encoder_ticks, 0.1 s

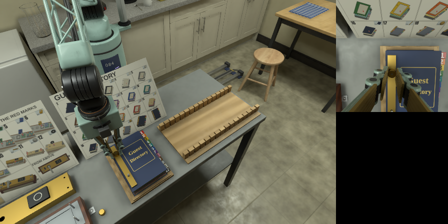R joints 19 47 90 0 44 169, 845 -273 947, 0 0 -100, 14 99 0, 20. Torso joints 155. Base. Camera 1310 -313 1618, -56 36 -74, 57 82 -4
2259,2580,3070,2051,2543,3972,20,155,0,0,2048

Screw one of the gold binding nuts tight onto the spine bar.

2259,2580,3070,2050,2542,3972,35,155,0,0,2048
